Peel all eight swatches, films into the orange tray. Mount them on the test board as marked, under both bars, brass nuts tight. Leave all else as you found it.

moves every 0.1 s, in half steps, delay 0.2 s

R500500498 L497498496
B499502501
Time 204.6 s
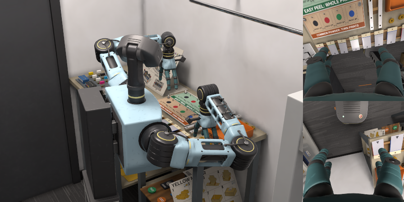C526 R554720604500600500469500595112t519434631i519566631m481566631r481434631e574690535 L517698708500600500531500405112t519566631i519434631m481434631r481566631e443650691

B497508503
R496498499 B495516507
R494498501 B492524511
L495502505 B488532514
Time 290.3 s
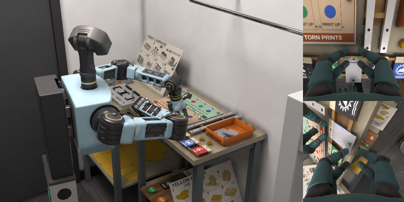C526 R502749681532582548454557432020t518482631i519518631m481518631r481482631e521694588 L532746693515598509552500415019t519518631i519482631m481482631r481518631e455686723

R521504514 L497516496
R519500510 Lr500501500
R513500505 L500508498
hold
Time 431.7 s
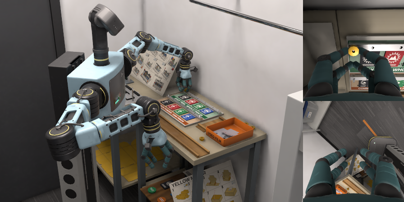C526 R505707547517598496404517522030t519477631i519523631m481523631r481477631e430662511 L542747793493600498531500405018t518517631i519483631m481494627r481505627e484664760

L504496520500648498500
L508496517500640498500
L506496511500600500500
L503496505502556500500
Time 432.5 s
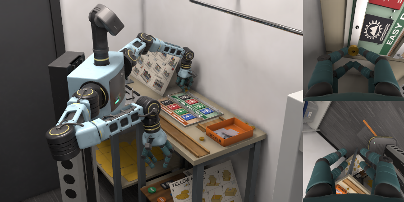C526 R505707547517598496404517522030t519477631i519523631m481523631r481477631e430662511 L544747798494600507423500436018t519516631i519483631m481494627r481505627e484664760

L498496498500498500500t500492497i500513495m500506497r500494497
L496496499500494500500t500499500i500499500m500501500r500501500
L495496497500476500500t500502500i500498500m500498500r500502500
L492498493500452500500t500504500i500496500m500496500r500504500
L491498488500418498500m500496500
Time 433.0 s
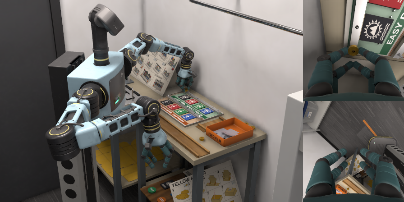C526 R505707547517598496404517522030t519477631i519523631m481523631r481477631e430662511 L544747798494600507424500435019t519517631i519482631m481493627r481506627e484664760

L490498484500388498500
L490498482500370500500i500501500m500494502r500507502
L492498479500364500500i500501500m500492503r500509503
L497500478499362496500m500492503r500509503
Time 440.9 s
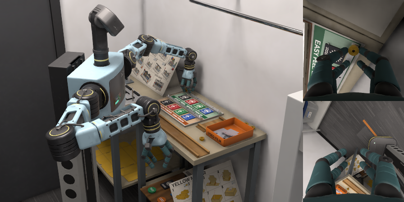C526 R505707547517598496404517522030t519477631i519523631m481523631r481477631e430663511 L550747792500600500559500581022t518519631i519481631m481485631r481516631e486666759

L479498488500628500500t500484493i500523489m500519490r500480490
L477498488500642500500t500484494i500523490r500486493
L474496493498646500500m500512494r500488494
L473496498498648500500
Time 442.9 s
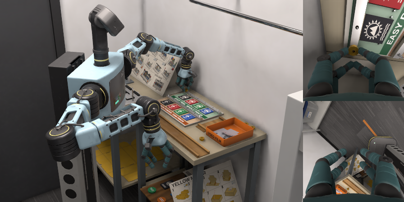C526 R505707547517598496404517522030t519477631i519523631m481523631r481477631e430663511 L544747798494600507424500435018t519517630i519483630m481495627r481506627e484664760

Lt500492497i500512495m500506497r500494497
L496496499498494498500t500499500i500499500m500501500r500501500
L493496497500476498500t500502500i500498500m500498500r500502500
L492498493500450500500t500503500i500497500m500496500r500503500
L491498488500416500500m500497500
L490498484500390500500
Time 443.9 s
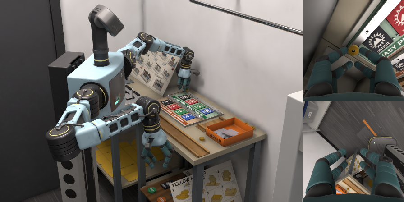C526 R505707547517598496404517522030t519477631i519523631m481523631r481477631e431663511 L542746796492600503472500404025t519520630i519479631m481491627r481509627e484664760

L504500479505360487500t500501500m500493502r500507502
L506500480507360486500m500496501
L510500481506360491500t500501501r500503501
L515498485503362495500
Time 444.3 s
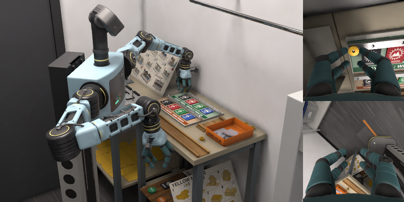C526 R505707547517598496404517522030t519477631i519523631m481523631r481477631e431663511 L543747792497600499557501418026t519521630i519479631m481481630r481519630e483659760

L520498490502362498500
L519498494500362500500m500499500
L520498500500360500500
L519498504500360500500
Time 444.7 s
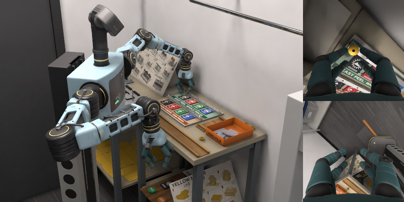C526 R505707547517598496404517522030t519477631i519523631m481523631r481477631e431663511 L546747790500600500599500483027t519522631i519479631m481479631r481521631e483660760

L518498508500360500500
L515498511500368500500
L510498508500404500500
hold
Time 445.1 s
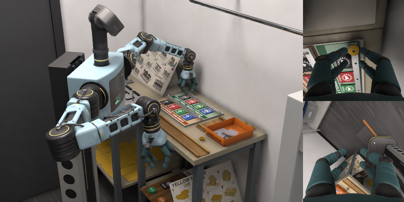C526 R505707547517598496404517522030t519477631i519523631m481523631r481477631e430663511 L549747791500600500586500551027t519522631i519479631m481479631r481521631e485664760

hold
hold
hold
hold
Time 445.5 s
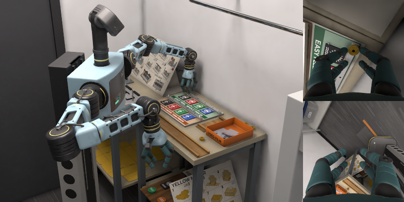C526 R505707547517598496404517522030t519477631i519523631m481523631r481477631e430663511 L550747792500600500558500582027t519522631i519479631m481479631r481521631e486667759

Lt500494499i500504500m500504500r500495500
hold
L498500498500502498500t500495500m500504500
L495498497500510498500t500501500i500499500m500504500r500496500
L490498492500548500500t500499500i500501500m500500501r500499500
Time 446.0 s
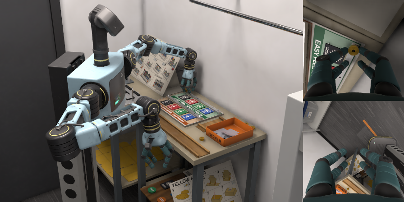C526 R505707547517598496404517522030t519477631i519523631m481523631r481477631e430663511 L550747792500600500558500581022t519519631i519481631m481482631r481517631e486666759

L485498489502594500500t500493497i500510497m500508497r500491497
L481498488502628500500t500486495i500519493m500516493r500483493
L477498488500642500500t500483493i500524489m500522489r500479489
L474498493500646500500i500523490m500516492r500485492
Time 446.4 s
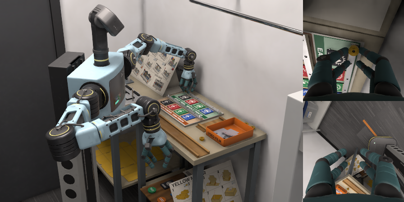C526 R505707547517598496404517522030t519477631i519523631m481523631r481477631e430663511 L549747791500600500581500559019t519518631i519482631m481486630r481512630e485665759

L473498499500648500500t499484494i500524490r500488494
L474496503498648500500i500523490
L475496509498648502500
L480496512495648505500t500484494
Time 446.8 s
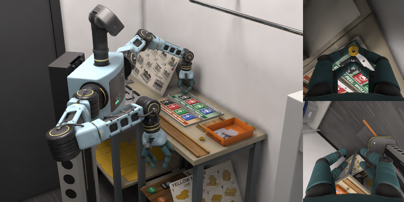C526 R505707547517598496404517522030t519477631i519523631m481523631r481477631e430663511 L545747791500600500595500470017t519517630i519483630m481494627r481505627e483659760

L483496516492648510500
L488494519493648514500
L492494520495648513500
L496496521500648508500
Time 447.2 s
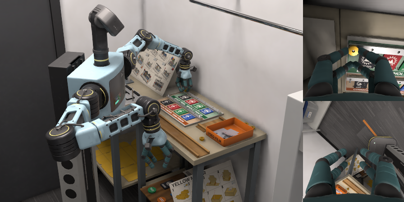C526 R505707547517598496404517522030t519477631i519523631m481523631r481477631e430663511 L542747793495600498541500409017t519516630i519483631m481494627r481505627e484661760

L500496520500648502500
L504496520500648500500
L508496517500640500500
L506498511500600500500
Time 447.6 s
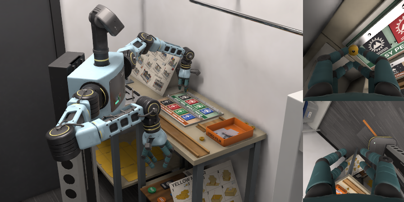C526 R505707547517598496404517522030t519477631i519523631m481523631r481477631e430663511 L542747797492600503459500409017t519516630i519483631m481494627r481505627e485663760

L503496505500556500500
hold
hold
hold
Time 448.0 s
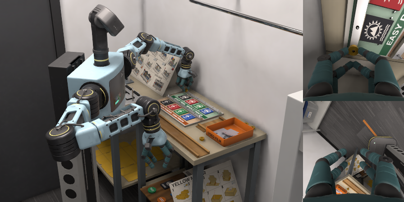C526 R505707547517598496404517522030t519477631i519523631m481523631r481477631e430663511 L544747798494600506424500435017t519516630i519483631m481494627r481505627e485664760

hold
Lt500492497i500513495m500506497r500494497
L496498499500494498500t500500499i500501500m500499500r500500501
L495498497500476498500t500502500i500498500m500498500r500502500
L492498493500450500500t500504500i500496500m500496500r500504500
L489498488500416500500
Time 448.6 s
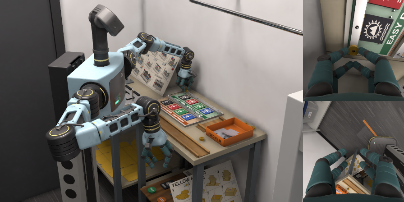C526 R505707547517598496404517522030t519477631i519523631m481523631r481477631e430663511 L544747798494600506425500434020t519518630i519482631m481492627r481506628e485663760

L488498484500390500500
L492498479500372500500t500499500m500495502r500507502
L494498479500364500500t500500501m500493503r500509503
L497498478501362496500m500492503r500510503
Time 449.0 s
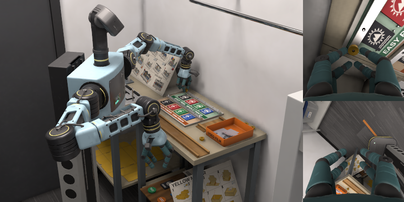C526 R505707547517598496404517522030t519477631i519523631m481523631r481477631e431663511 L542747797492600503463500407026t519521631i519479631m481489627r481509627e485663760

L499500478502360489500t500501500m500493502r500507502
L504500479505360487500r500505501e483474506
L506500480508360488500m500497501e484476503
L513498483507360492500
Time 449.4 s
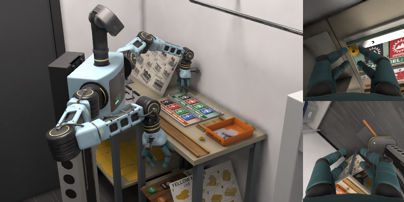C526 R505707547517598496404517522030t519477631i519523631m481523631r481477631e431663511 L542747793495600498540500408027t519521631i519479631m481481630r481519630e483660760

L516498487503362495500
L518498490502362498500
L519498494500362500500
L520498498500360500500
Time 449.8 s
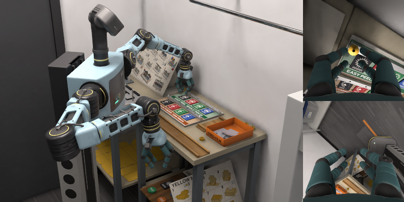C526 R505707547517598496404517522030t519477631i519523631m481523631r481477631e430663511 L544747791500600500590500455027t519522631i519479631m481479631r481521631e482659760

L519498504500360500500
L518500508500360500500r500501500
L515500511500368500500
L510500508500404500500
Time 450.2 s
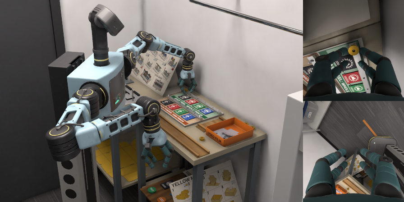C526 R505707547517598496404517522030t519477631i519523631m481523631r481477631e430663511 L548747791500600500591500542027t519522631i519479631m481479631r481521631e485664760

hold
hold
hold
hold
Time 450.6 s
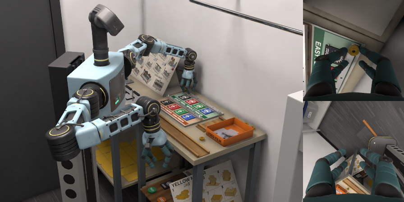C526 R505707547517598496404517522030t519477631i519523631m481523631r481477631e430663511 L550747792500600499559501580027t519522631i519479631m481479631r481522631e486666759

hold
Lt500496500i500504500m500505500r500496500
hold
L498496498502502500500t500496500i500504500m500505500r500496500
L495496497502510500500t500501500i500499500m500504500r500496500
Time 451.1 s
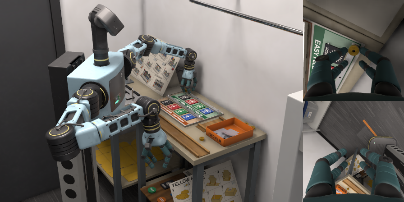C526 R505707547517598496404517522030t519477631i519523631m481523631r481477631e430663511 L550747792500600500558500581024t519520631i519480631m481481631r481520631e486666759

L491498494500550500500t500499500i500501500m500501500r500498500
L485498489500594500500t500493498i500510497m500508497r500492497
L479498488500626500500t500487495i500519492m500517492r500484493
L477498488500642500500t500484493i500525489m500522489r500479490
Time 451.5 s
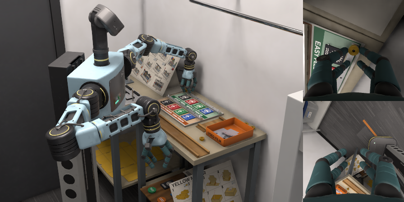C526 R505707547517598496404517522030t519477631i519523631m481523631r481477631e430663511 L550747792500600500569500572023t519519631i519481631m481485631r481516631e485665759

L474496493500646500500i500523490m500516492
L473496499500648500500t500484494i500523490r500488494
L474496503498648500500
L475496507498648502500
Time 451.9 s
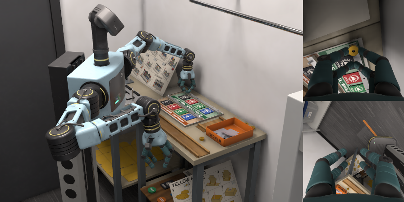C526 R505707547517598496404517522030t519477631i519523631m481523631r481477631e430663511 L547747790500600500599500512017t519517630i519483630m481495627r481506627e484661760

L478496513495648505500
L483494518494648509500
L488494519493648514500
L492494520495648513500
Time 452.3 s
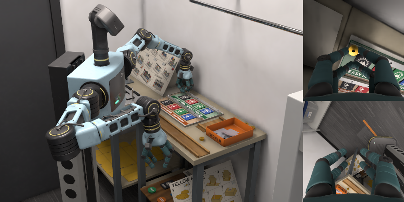C526 R505707547517598496404517522030t519477631i519523631m481523631r481477631e430663511 L543747792498600499567500426017t519516630i519483630m481495627r481506627e483660760

L496496521498648509500
L500496520500648502500
L504496520500648500500
L508496517500640498500
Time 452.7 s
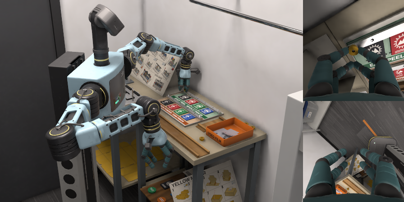C526 R505707547517598496404517522030t519477631i519523631m481523631r481477631e430663511 L542747795491600501489500401017t519516630i519483631m481495627r481506627e485664760

L506496511500600500500
L503496505502556500500
hold
Lt499485494i501524489
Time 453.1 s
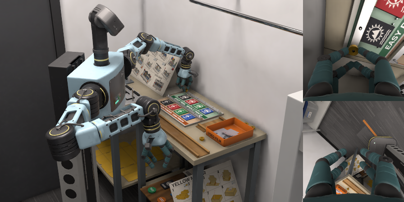C526 R505707547517598496404517522030t519477631i519523631m481523631r481477631e430663511 L543747798494600506427500432017t519516630i519483631m481495627r481506627e485663760

hold
hold
Lt500492497i500513495m500506497r500494497
L496496499500494498500t501500500i500499500m500501500r500501500
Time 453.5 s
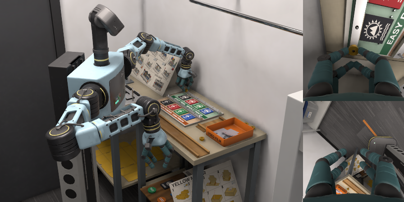C526 R505707547517598496404517522030t519477631i519523631m481523631r481477631e430663511 L544747798494600507423500436017t519516630i519483631m481495627r481506627e484663760

L495496497500476498500t500502500i500498500m500498500r500502500
L492496493500450500500t500504500i500496500m500496500r500504500
L489498488498416500500
L488500484498388500500r500502500
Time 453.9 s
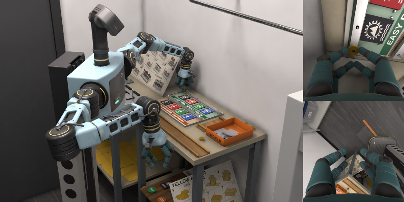C526 R505707547517598496404517522030t519477631i519523631m481523631r481477631e430663511 L543747798494600507428501430022t519519631i519481631m481494627r481509627e484663760

L492500479500368500500t500499500i500499500m500493502r500505502
L495498478500360498500t500500501m500490503r500508503
L497498478501358494500m500490503r500508503
L499498478504358489500m500493502r500507502
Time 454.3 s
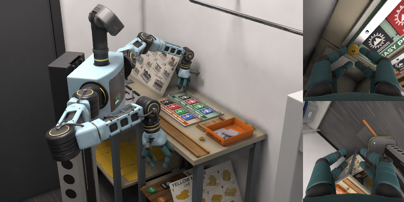C526 R505707547517598496404517522030t519477631i519523631m481523631r481477631e430663511 L542747796491600502483500401026t519521631i519479631m481489628r481513628e485663760

L504500479506358489500m500495501
L508500480508358488500m500497501e486478503
L513500483507358492500
L516498487503358495500
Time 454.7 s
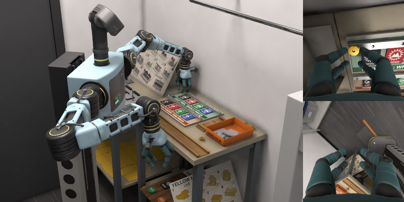C526 R505707547517598496404517522030t519477631i519523631m481523631r481477631e430663511 L543747793496600499551501414026t519521632i519479631m481481630r481520630e483660760

L519498492502356498500
L520498496500356498500
L520498500500358498500
L519498504500366500500
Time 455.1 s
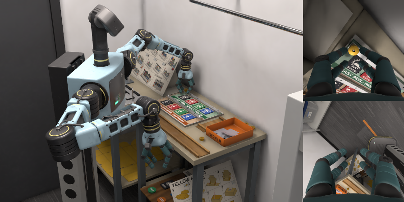C526 R505707547517598496404517522030t519477631i519523631m481523631r481477631e431663511 L546747790500600500599500488026t519521632i519479631m481479631r481521630e483660760

L513498503500402500500
hold
hold
hold
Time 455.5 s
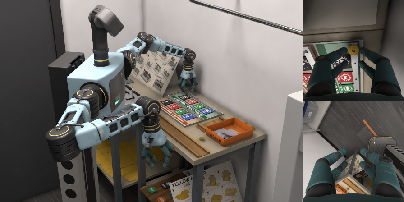C526 R505707547517598496404517522030t519477631i519523631m481523631r481477631e431663511 L549747791500600500584500554026t519521632i519479631m481479631r481521630e485664760

hold
hold
Lt500494499i500504500m500504500r500496500
hold
L496498501500502500500t500494499i500504500m500504500
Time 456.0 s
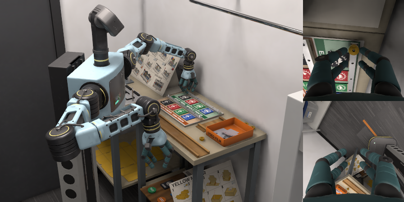C526 R505707547517598496404517522030t519477631i519523631m481523631r481477631e430663511 L549747791500600500581500558026t519521631i519479631m481479631r481521631e485664760

L496498499500510500500t499500500i500504500m500504500r500496501
L489498496500550500500t500499500i500501500m500501500r500500501
L482498494500596500500t500493498i500510497m500509497r500492497
L476498495500632500500t500486494i500519492m500517492r500484492
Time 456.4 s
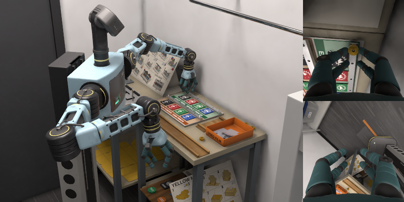C526 R505707547517598496404517522030t519477631i519523631m481523631r481477631e430663511 L549747791500600500583500555021t519518631i519481631m481484631r481516631e485664760

L473498498500646500500t500483493i500524489m500521490r500479490
L474498501500650500500m500515492r500485492
L473496508498652500500t500483493i500524489r500488494
L476496513495652505500
